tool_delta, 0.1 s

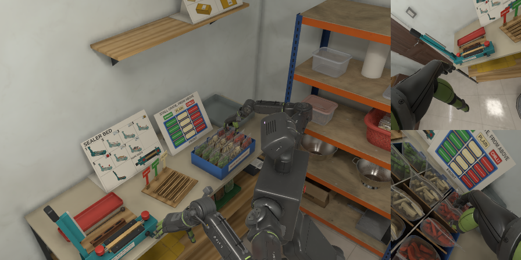R 170 1255 1640, 5 100 -4, -87 6 48, 28, tips 15 25 124, 24 68 125, 7 69 125, -10 40 66, -21 39 59. L -99 1016 749, 0 100 0, 93 0 -37, 96, tips 15 12 123, 21 -106 124, 4 -106 125, -13 -107 122, -28 -104 102. Base. Camera 1361, -2 60 80, 100 4 0

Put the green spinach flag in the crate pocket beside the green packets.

R501500489500500500498t500501500i500500500m500498500r500500499l500500500 L500500500 B500500500
